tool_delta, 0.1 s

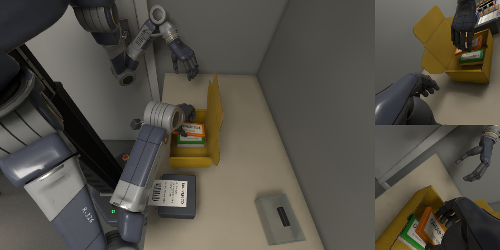R 6 508 368, 34 94 1, -1 0 100, 50, tips 15 14 124, 21 81 125, 4 78 125, -12 74 122, -28 76 109. L -3 462 624, 13 99 -11, -70 17 69, 72, tips 15 -3 125, 21 -90 126, 4 -91 126, -13 -91 121, -28 -92 108. Base. Camera 615, 3 80 60, 100 -3 0

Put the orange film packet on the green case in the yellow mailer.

R500501509500500500485t501516498i499488499m500497500r500500500l500500500 L500500500t500500500i500500500m500500500r500500500l500500500 B500500500
